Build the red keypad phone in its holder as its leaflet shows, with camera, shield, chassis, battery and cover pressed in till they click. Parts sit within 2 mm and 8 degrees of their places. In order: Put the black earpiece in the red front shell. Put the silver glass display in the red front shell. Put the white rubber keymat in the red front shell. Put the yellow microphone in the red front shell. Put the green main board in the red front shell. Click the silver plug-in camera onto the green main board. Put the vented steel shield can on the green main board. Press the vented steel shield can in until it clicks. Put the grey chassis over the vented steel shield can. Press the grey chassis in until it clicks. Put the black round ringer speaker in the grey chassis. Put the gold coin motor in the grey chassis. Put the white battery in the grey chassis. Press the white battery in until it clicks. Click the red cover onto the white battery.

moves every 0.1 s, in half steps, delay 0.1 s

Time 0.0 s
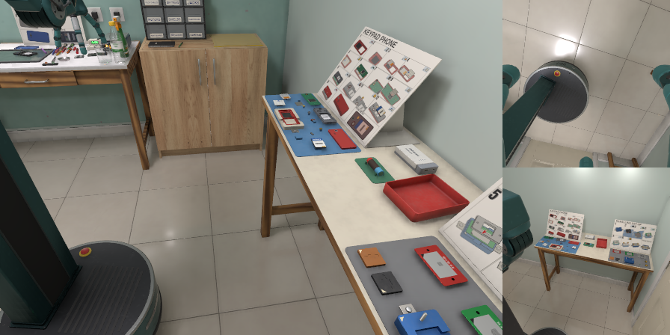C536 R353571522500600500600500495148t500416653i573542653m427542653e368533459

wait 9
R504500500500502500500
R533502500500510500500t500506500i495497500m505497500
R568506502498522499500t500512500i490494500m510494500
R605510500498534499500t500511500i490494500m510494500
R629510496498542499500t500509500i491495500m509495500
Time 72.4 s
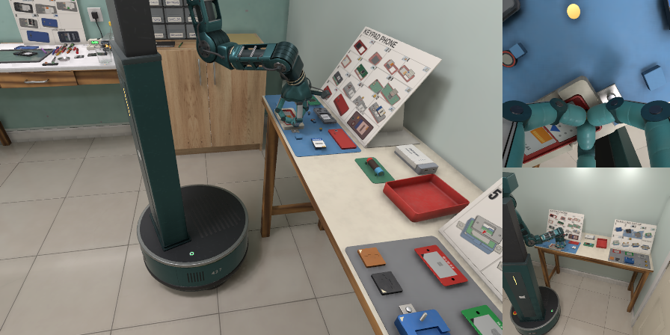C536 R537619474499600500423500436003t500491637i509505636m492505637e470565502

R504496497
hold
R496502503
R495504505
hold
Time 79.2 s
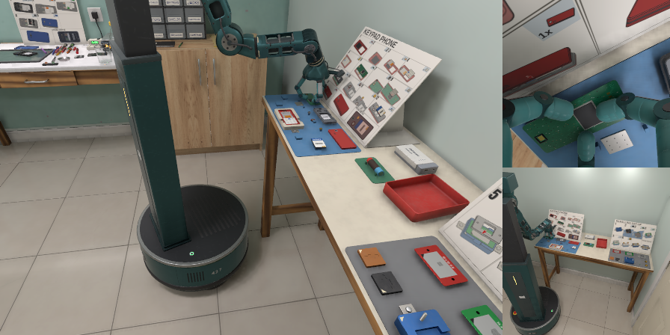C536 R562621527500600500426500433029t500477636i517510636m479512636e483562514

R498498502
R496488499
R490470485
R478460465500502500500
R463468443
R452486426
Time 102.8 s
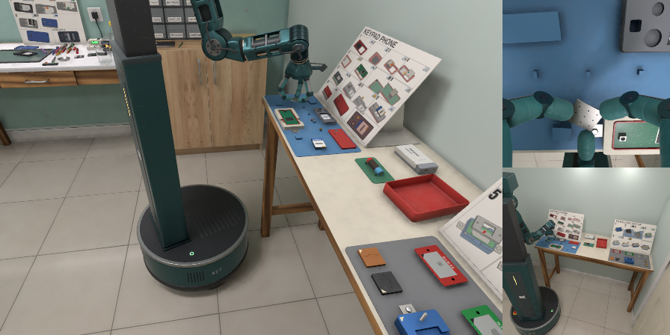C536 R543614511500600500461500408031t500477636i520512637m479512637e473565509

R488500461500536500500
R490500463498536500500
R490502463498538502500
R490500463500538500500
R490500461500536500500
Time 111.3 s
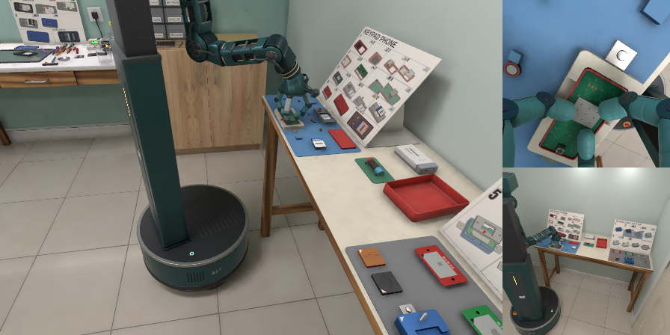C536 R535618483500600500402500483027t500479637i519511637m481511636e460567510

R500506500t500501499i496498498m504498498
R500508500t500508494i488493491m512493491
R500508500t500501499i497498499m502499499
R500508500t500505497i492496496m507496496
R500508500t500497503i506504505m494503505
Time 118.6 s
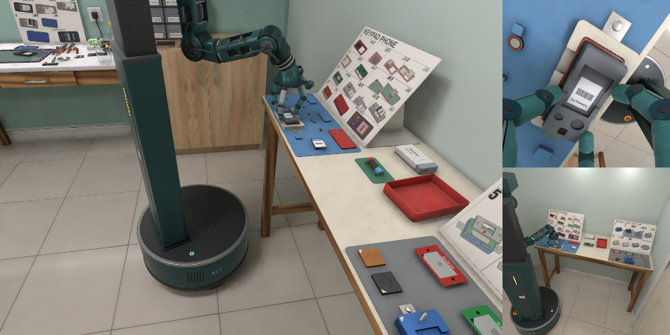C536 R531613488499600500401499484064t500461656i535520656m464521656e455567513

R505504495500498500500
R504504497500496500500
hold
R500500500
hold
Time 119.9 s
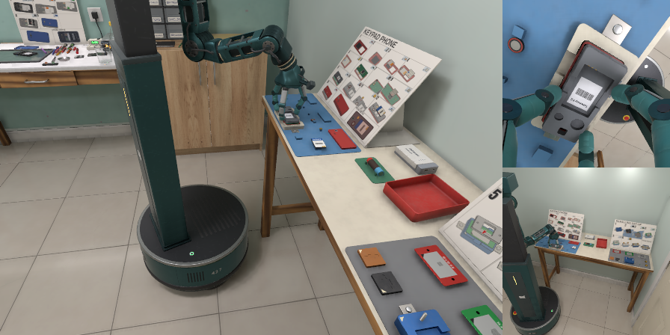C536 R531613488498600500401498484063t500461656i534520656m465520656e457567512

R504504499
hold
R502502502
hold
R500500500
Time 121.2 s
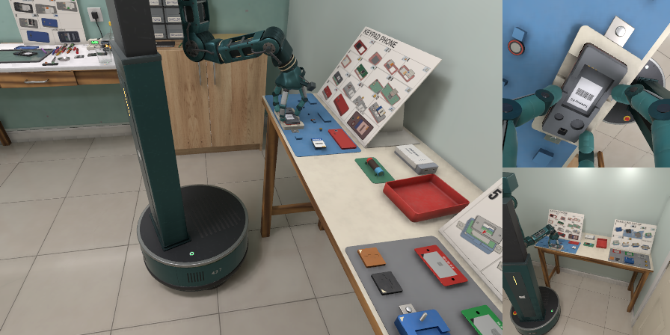C536 R532614487498600500401498484063t500461656i535520656m464521656e457567512

hold
hold
Rt500491500i506503500m494504500
Rt500490500i507504500m493504500
Rt500490500i507504500m493504500
Rt500490499i503502500m493504500
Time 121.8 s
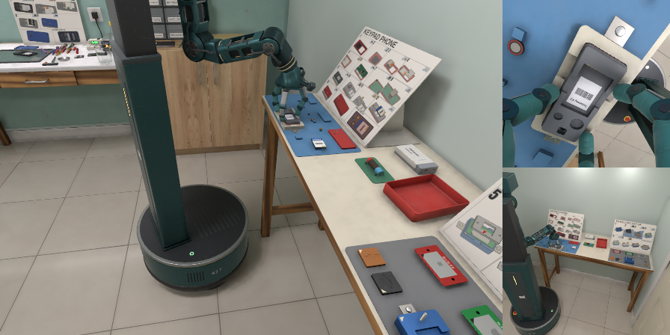C536 R532614487498600501401498484071t500456656i538522656m462522656e457567512

Rt500495499i499499500
Rt500499500i497498500m496502501
Ri495497500m500500501
Rt500502500i498499500m504498501
Rm505497501
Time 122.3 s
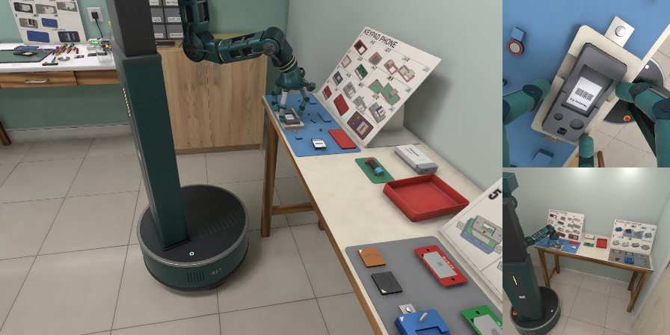C536 R532614487498600501401498484080t500448655i538522656m458525656e457567512

Rm507496500
Rm508495499
hold
R502502498m507496499
R502490500m503498499
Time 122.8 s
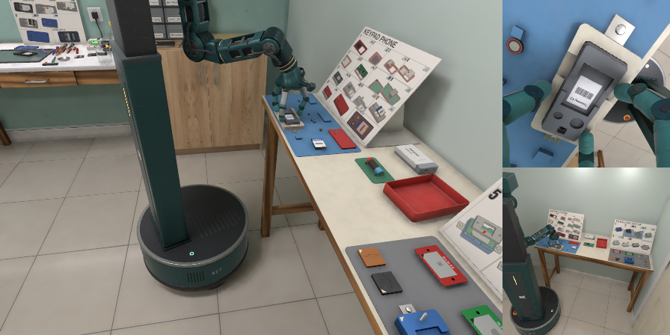C536 R532614488497600501401498484074t500450655i537521656m464521656e457567512

R502478500m500500499
R500480500i501501500m496502500
Rt500502499i502501498m495503499
Rt500503498i503502498
Rt500503498i503502498m497502498
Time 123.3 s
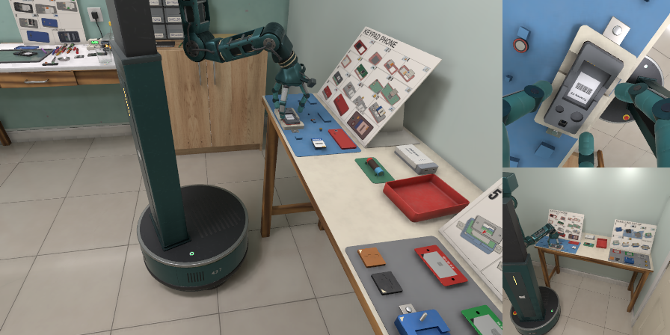C536 R532611488498600500401498484074t500450655i538522656m463521655e457567512

R502500500500498500500t500504498i498499494m502499494
R504500497500486498500t500508493i492495487m507496487
R507500495500472498500t500511489i489494484m510494484
R507500493500464498500t500513486i490494488m509495488
R507500493502462498500t500512490i497498494m503498494
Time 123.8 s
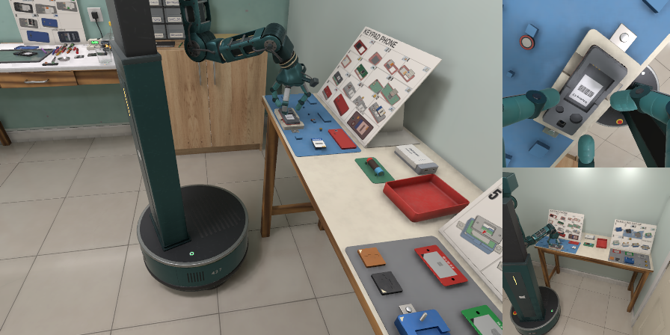C536 R533611487499600500404499471054t500463644i530517640m471517640e459567511

R507500493502462500500i497498498m503498498
R507498493500464498500i497498499m503498499
R507500493500464498500t500502503i490494496m509495496
R507502493500466498500t500492505i498499500m502499500
R505510495500478500500t500500499
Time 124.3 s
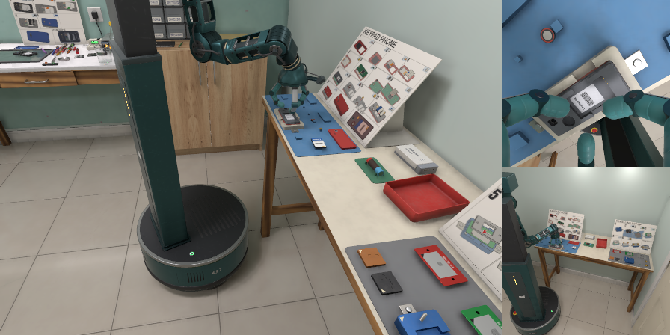C536 R534611485500600500417500444038t500472638i524514636m476514636e464566508

R502520500
R498526500
R498524500
R500518500
R500512502
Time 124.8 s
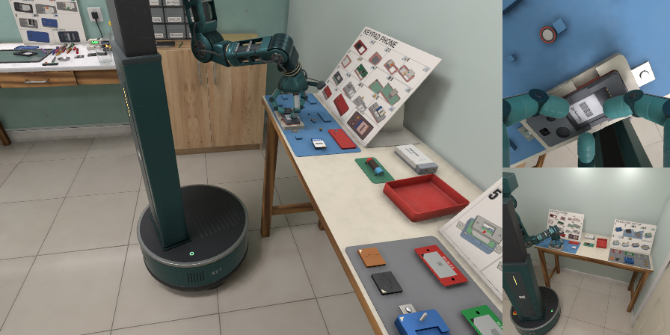C536 R535616485500600500423500436038t500472637i524514637m476514637e465566507

R500508500
R500508500
R500510500
R500512500
R500514500t500499501m499500501
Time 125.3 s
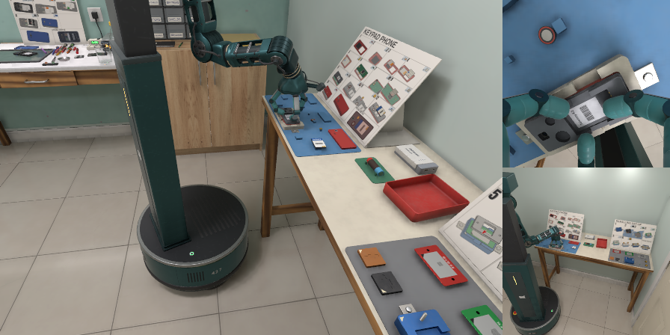C536 R535617485501600500423501436038t500473636i524514637m476514635e465566507

R500518500
R500520500
R498522500m499500503
R498526500
R498528500t500499503i501501501
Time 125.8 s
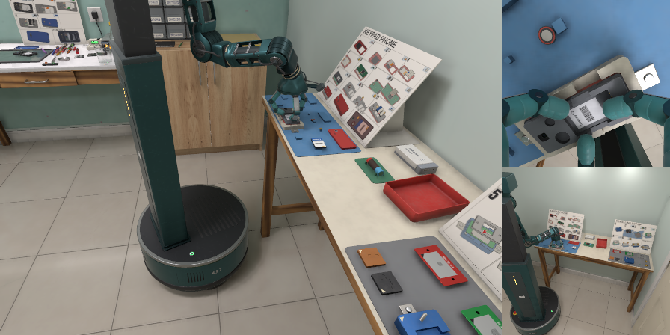C536 R535618485501600500423501436038t500473635i523513636m476514634e465566507

Rm499501504
R500524500t500501501i498499499m501500501
R500518500t500504499i494497497m505497499
R500512500t500506498i490495495m508495497
R498504498t500506499
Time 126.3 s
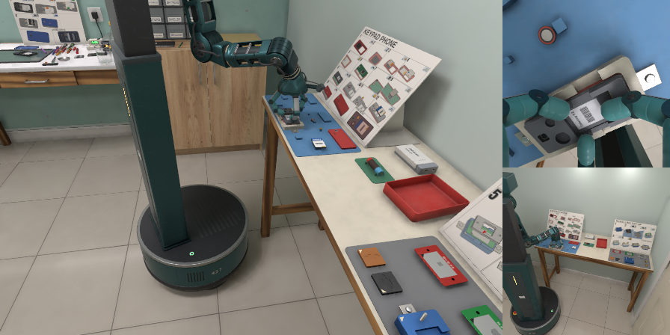C536 R535618485501600500423501436034t500474634i520512634m478513633e465566507

R498496498i497498499m505497500
R498494498t500500502i502501502m500500502
R498494500t500493504i509505505m493504505
hold
Rt500495502
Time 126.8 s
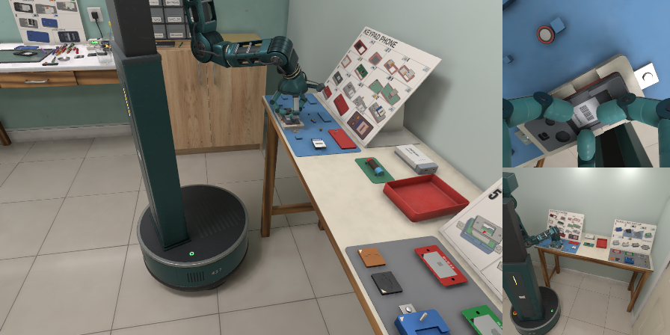C536 R535617485500600500423500436030t500475636i519511635m480511635e465566507

Rt500504500i500500501m500500501
R500498500t500506500i496498500m504498500
R500492500t500507500i492495500
R512482502500502500500t500505500i496498500m504497500
R531472505500506500500i496498500m504498500
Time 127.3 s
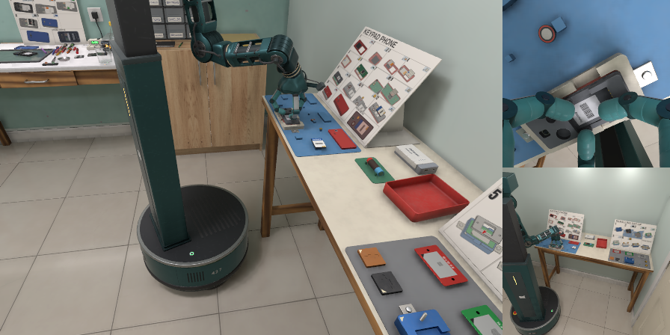C536 R535616485500600500423500436026t500479636i518510636m480511636e465566507

R552474510500510500500t500502500i497499500m504498500
R569486514500510500500t500499499i498499499m502499499
R577496516500510500500t500509493i486492490m514492490
R579500516500510500500t500502500i499500500m502499500
R569504516500510500500t500506498i493496496m507496496
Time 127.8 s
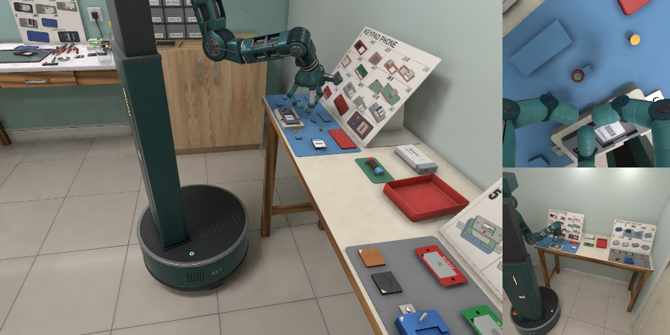C536 R551612488500600500418500443009t500485633i510506632m490506632e475564504

R552510512500508498500t500497504i506504505m495503505
R531510507500506498500
hold
hold
hold
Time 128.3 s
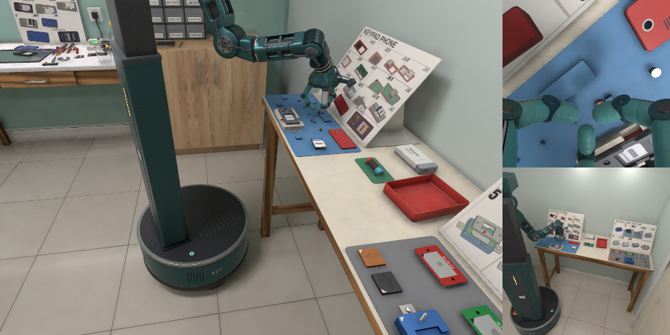C536 R560614490500600500415500447016t500483636i514508636m486508636e484561503

hold
hold
Ri490494502
hold
Ri490494502
Ri492496502
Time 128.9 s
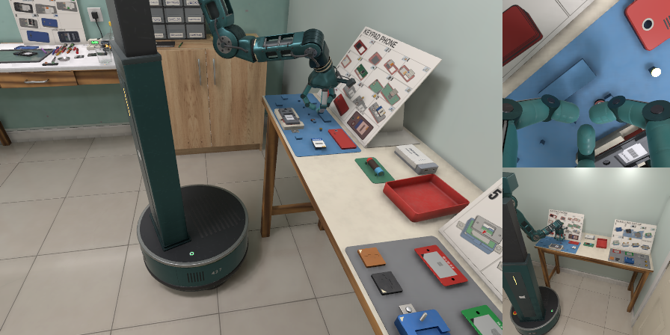C536 R560614490500600500415500447012t500483637i509505638m486508636e483561503

Ri496498504
Ri499500505
Ri503502506
Ri505503507
Ri505503507
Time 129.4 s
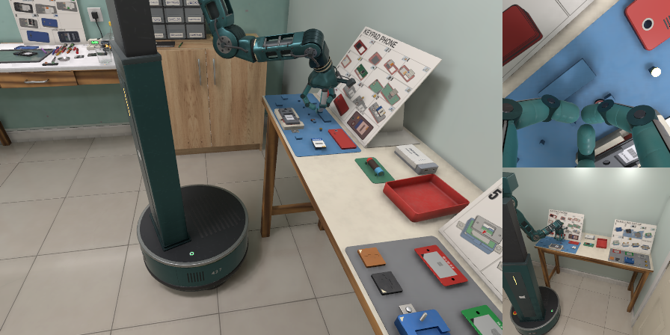C536 R560614490500600500415500447008t500483637i504502644m486508636e483561503

Ri505503506
hold
hold
R500506500
R500514500
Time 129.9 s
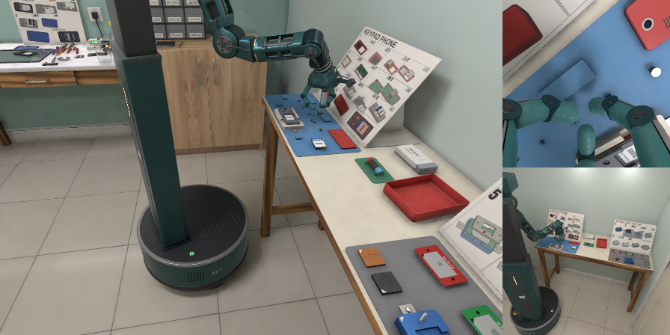C536 R560614490500600500415500447013t500483637i510506653m486508636e483561503

R500518500
R500516500
R500514500
R500510500
R500506500
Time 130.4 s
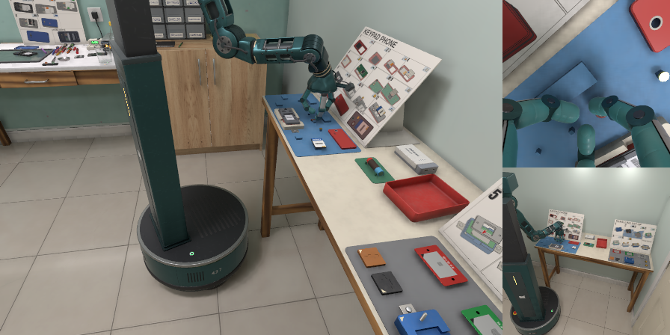C536 R560618490500600500415500447013t500483637i510506653m486508636e483561503

hold
R496502501
R492502501i501501500
R488502500i502501500
R488502500i503502501
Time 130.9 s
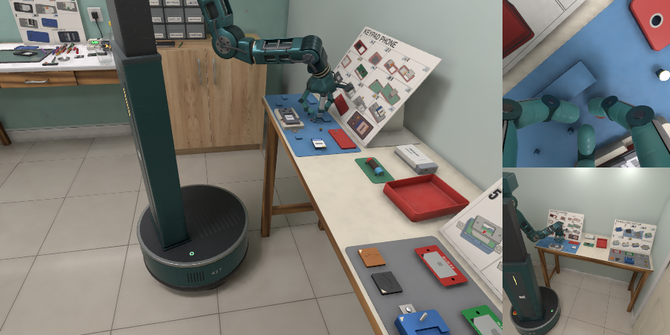C536 R559618490500600500415500447013t500483637i510506652m486508636e482561503

R488502500
R490502500i503502502
R492502499i504502503
R496500499i504502504
R500496498
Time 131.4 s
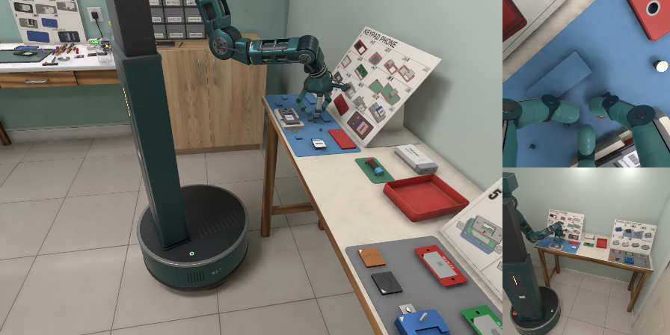C536 R557618490500600500415500447014t500483637i511506652m486508636e480562504

R502492498
R502488498
R502486500i501501499
R502488500i499499497
Ri498499497
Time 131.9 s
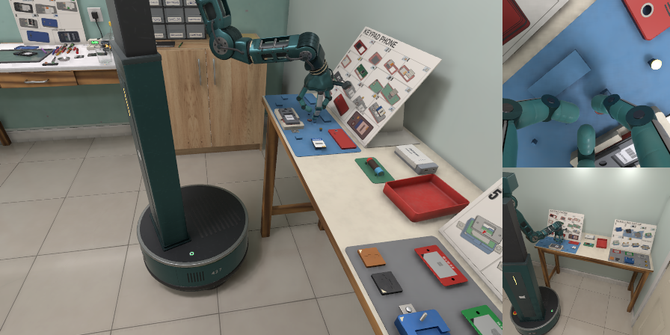C536 R557616490500600500415500447016t500483637i513508655m486508636e480562504

Ri498499499
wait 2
R495500497500508500500i505503487
R491500493500516500500i506503487
R491500491500522500500i505503487
R491500493500522500500i502501494
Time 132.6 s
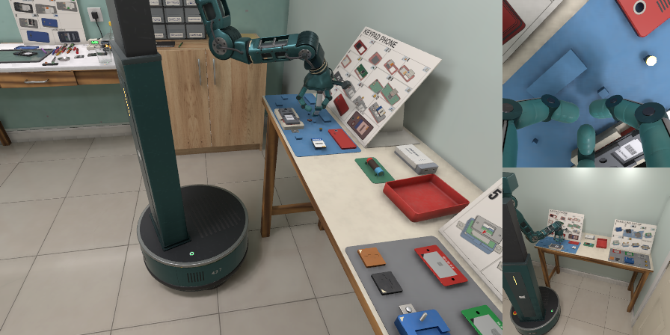C536 R556615489500600500412500452015t500483637i512507643m486508636e479563504

R491502493500520500500
R491500493500520500500
R491500491500520500500
R491500491500520500500
hold
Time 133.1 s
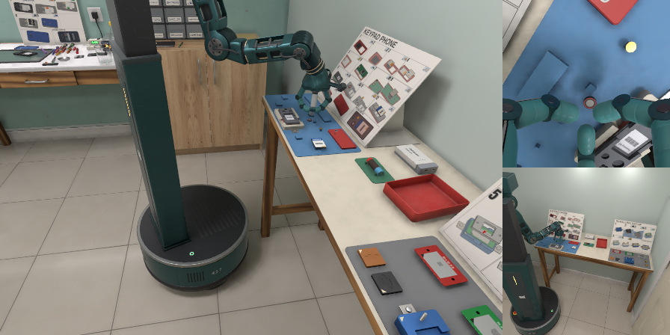C536 R554615487500600500405500467017t500483637i514508637m486508636e476564505

hold
hold
hold
hold
R500518500500502500500
R502534502
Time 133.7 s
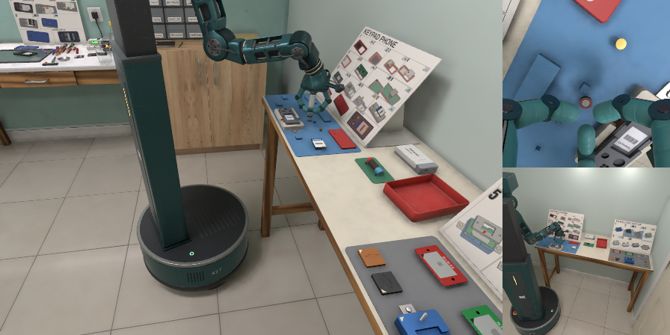C536 R553615486500600500403500474017t500483637i514508637m486508636e475564505

R500536502
R502524500
R500514500
hold
hold
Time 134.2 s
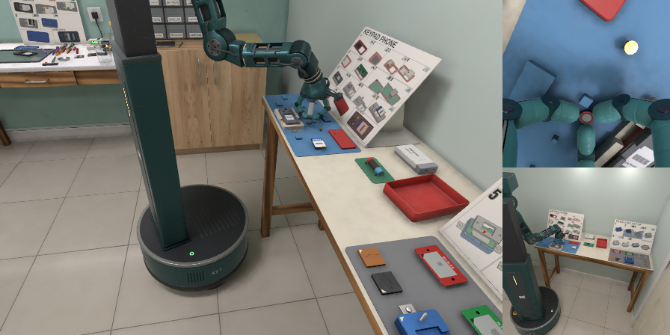C536 R554622486500600500403500475017t500483637i514508637m486508636e475564505

hold
Rt500505500i495497500m504498500
hold
Rt500505500m504497500
Rt500500499i498499498m501499499
Rt500502498i496498496m504498497
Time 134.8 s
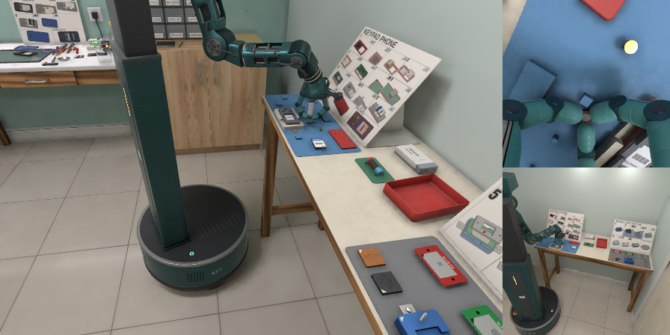C536 R554622486500600500403500475010t500487637i511507638m488507637e475564506

Rt500503497i495497496m505497496
Rt500503498
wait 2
R500492500
R498480500
R483460505
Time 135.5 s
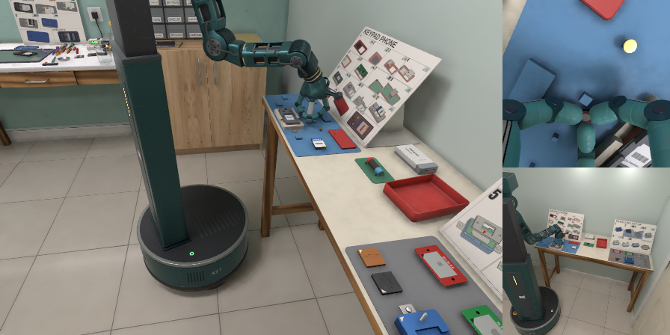C536 R554621486500600500403500475010t500486636i511507637m488507637e475564506

R461450510
R428462519
R407482525
R411502526
R432512521
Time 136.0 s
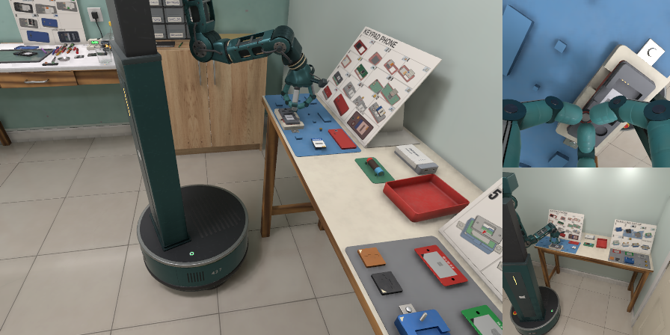C536 R538613491501600500403501475010t500486636i511507637m488507637e463567510

R463516510
R488514502
R502508500500500502500
hold
hold
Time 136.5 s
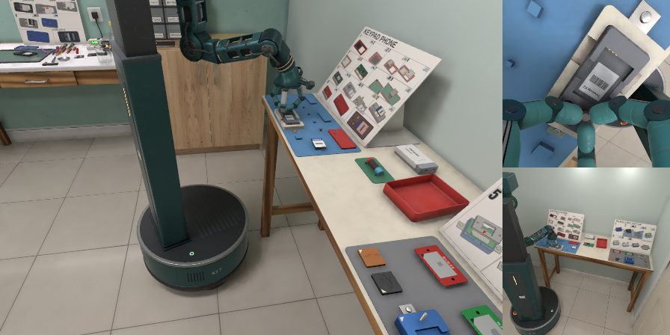C536 R532616493500600500403500475010t500486636i511507637m488507637e454567513

R498500500
hold
hold
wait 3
R496502501
R494506503
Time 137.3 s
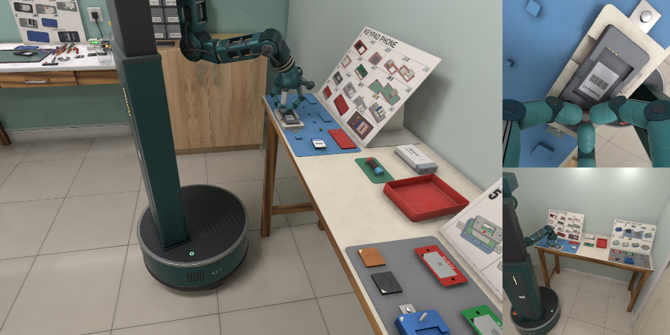C536 R532616493499600500403500475010t500486636i511507637m488507637e454567513

hold
hold
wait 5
R500502500
R500506500
hold
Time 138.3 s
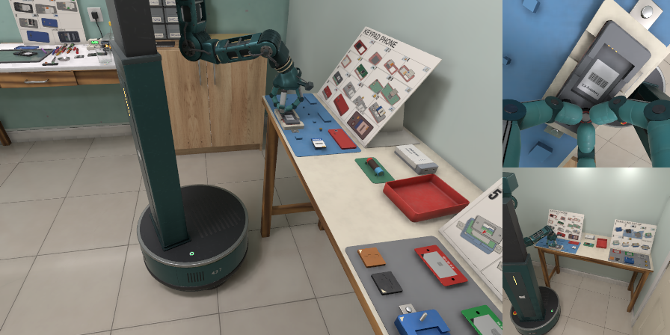C536 R531617493499600500403500475010t500486636i511507637m488507637e454567514

Ri496498497m505497495
hold
hold
Rt500501499i498499499m503498499
Rt500501500i499500500m500500501
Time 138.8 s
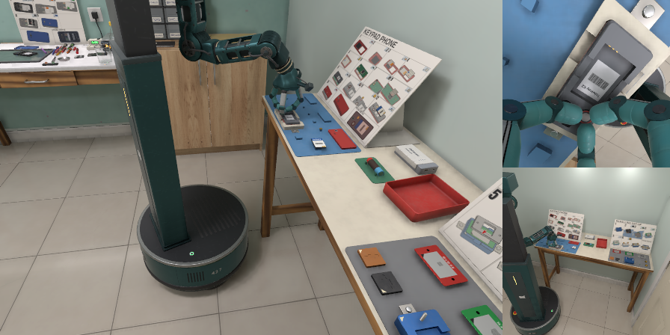C536 R531617493499600500403500475010t500486636i511507637m488507636e454567514

Rt500499500i501500500m499501501
Rt500498500i502501500m498501500
Rt500497500i503502500m497502500
Rt500496500i503502500m497502500
Ri503502500m497502500
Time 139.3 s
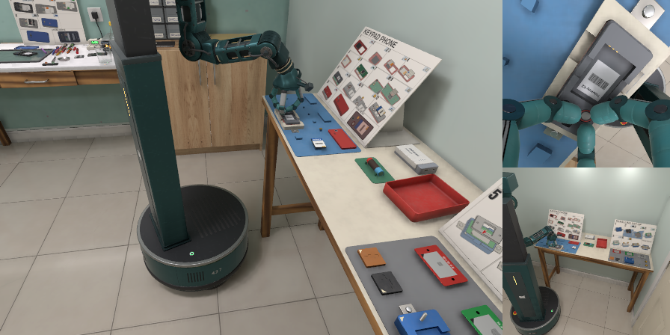C536 R531617493499600500403500475013t500485637i512507637m487507637e454567514

hold
hold
hold
R500498500
R500494500
R500492500i501501500
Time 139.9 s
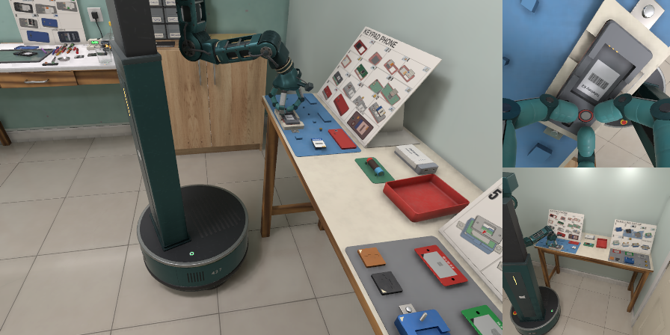C536 R531617493499600500403500475020t500482636i516509637m484509637e454567514

hold
hold
hold
R514484488500494500500i499500500m501500500
R530470473500488500500t500506497i492495495m508495495
R550474456500486500500t500502500i498499500m502499500
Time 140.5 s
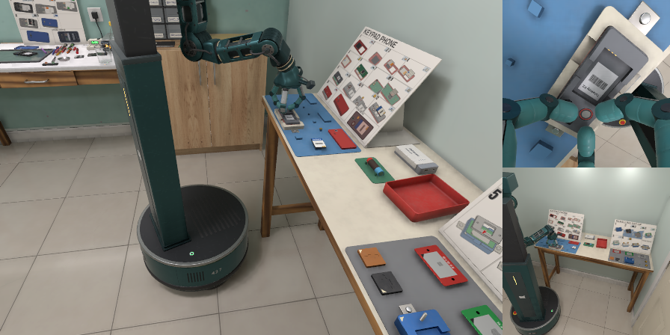C536 R532615492499600500404500474021t500481637i516510637m484509637e455567513

R563490448500486500500t500505497i494496496m506496496
R570496441500486500500t500511492i486492489m514492489
R572498440500484500500t500501499i498499499m502499499
R570498441500484498500t500505499i493496497m507496497
R566502443500486498500t500494506i506503506m494504506
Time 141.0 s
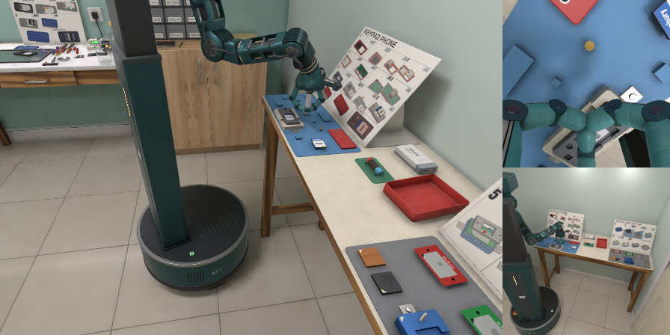C536 R549612477499600500408499460002t500490632i507504632m493504631e474564503

R555508453500486498500t500496504
R541512465500486498500
R521510481
hold
hold
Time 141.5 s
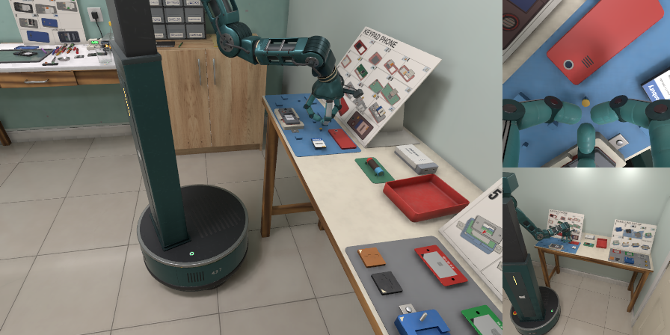C536 R560614468500600500413500451012t500486636i512507637m487507636e487557493

R498500502500500500500
hold
R500500500
R500502500
R500516500
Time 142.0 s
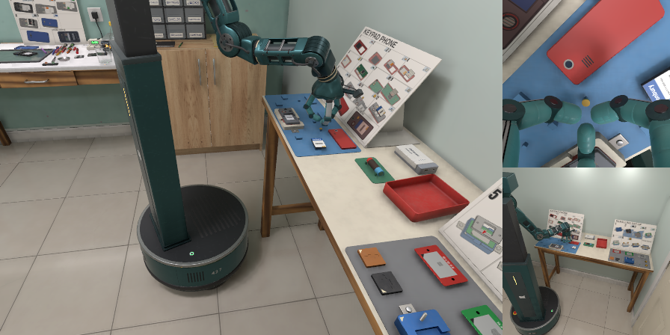C536 R560614468500600500413500451012t500485637i512507637m487507636e487557493

R500532502
R502534502
R502524500
R500512500
hold
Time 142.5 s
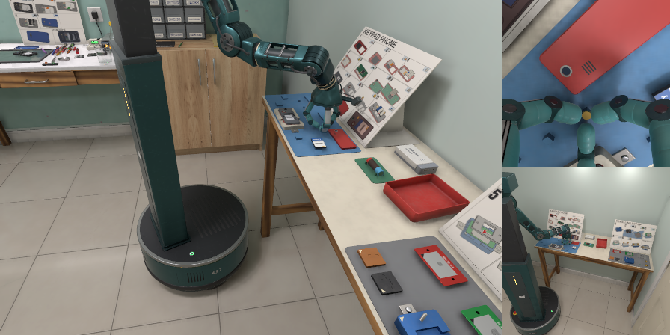C536 R560620468500600500413500451013t500485637i512507637m487507637e488557493

hold
hold
R500500500t500505500i496497500m504497500
hold
Rt500505500i495497500m505497500
Rt500505500i495497500m505497500
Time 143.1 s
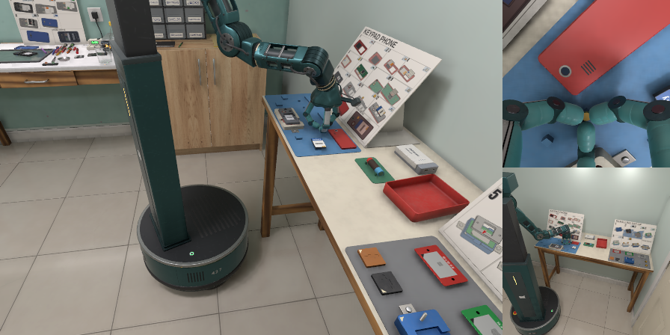C536 R560621468500600500413500451006t500489637i510506637m490506637e488557493

Rt500501499i498499499m501499499
Rt500503497i496498496m504498496
Rt500503496i495497494m505497494
Ri495497495m505497495
Ri495497496m505497496
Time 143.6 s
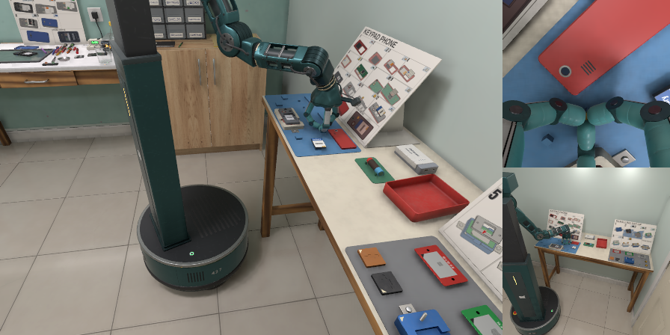C536 R560620468500600500413500451004t500490637i509505637m491505637e488557493

hold
hold
R500492500
R498480502
R486466516
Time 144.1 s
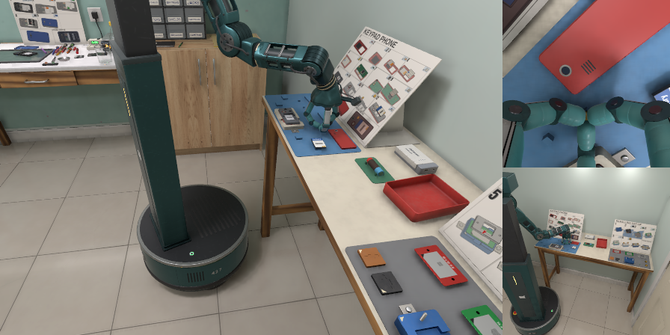C536 R560620468500600500413500451004t500490636i509505637m491505637e488557493

R469460535
R450472556
R434488573
R428498582
R429502580
